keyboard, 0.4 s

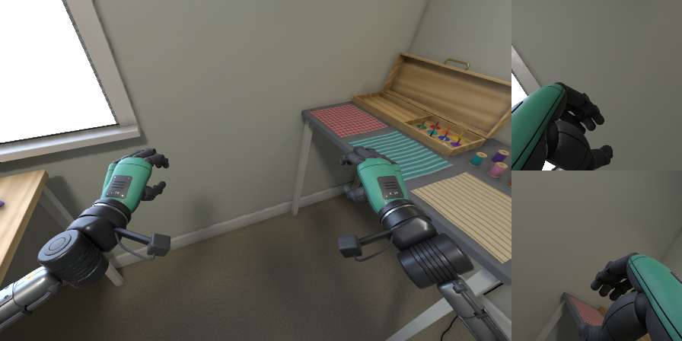R 199 326 367, -8 62 78, -6 -78 62, 44, tips 15 17 124, 21 77 126, 4 76 126, -12 77 122, -27 79 109. L -205 327 369, 7 62 78, -7 78 -62, 28, tips 15 -25 124, 21 -68 125, 4 -68 125, -12 -69 122, -27 -71 109. Base. Head 0 32. Camera 1280, 0 65 76, 100 0 0

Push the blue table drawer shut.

R> x1 B 10 3 -1.2
